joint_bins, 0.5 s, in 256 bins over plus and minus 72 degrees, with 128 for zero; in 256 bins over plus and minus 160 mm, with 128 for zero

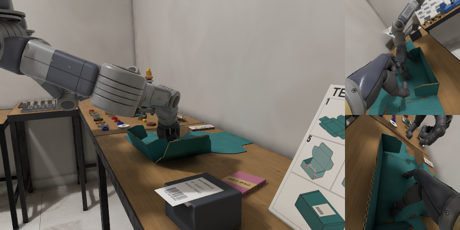R joints 33 70 -98 77 91 -41 -31, 527 -31 773, 3 5 -100, 38 92 5, 96, tips 15 -16 120, 24 105 125, 6 109 125, -10 40 66, -22 39 60. L joints 42 51 -62 78 97 -75 -59, 509 82 868, -1 -38 -93, -18 91 -37, 30, tips 16 -16 107, 16 -78 107, 6 -44 74, -10 -40 66, -22 -38 60. Torso joints 513. Base. Camera 188 -967 1095, 36 91 -20, 93 -37 -3

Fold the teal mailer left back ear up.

128 128 128 128 128 128 128 247 128 128 128 128 128 128 129 127 129 128 128 128 128 128 128 118 147 130 91 121 132 120 80 128 128 128 128 128 128 128 128 128 128 128 128 128 128 128 128 128 128 128
